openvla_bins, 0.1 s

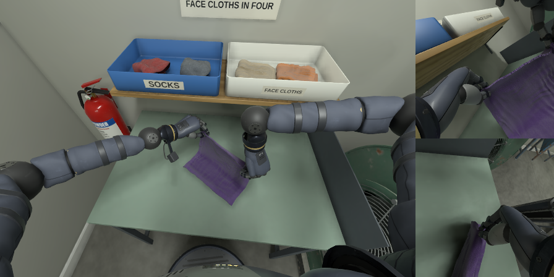R 145 99 596, -22 33 92, 53 83 -17, 0, tips 16 40 124, 21 52 126, 5 48 125, -13 47 122, -27 48 109. L -13 -19 684, 50 24 83, -67 72 19, 0, tips 18 -44 124, 23 -55 127, 3 -47 126, -12 -47 122, -27 -49 109. Base. Head -6 52. Camera 1489, 0 -62 -78

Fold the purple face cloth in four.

129 129 131 128 128 128 0 128 128 128 128 128 128 128 128 128 128 128 128 128 128 128 129 130 131 126 127 129 0 128 128 128 128 128 128 128 128 128 128 128 128 128 128 128 128 128 128 128 128
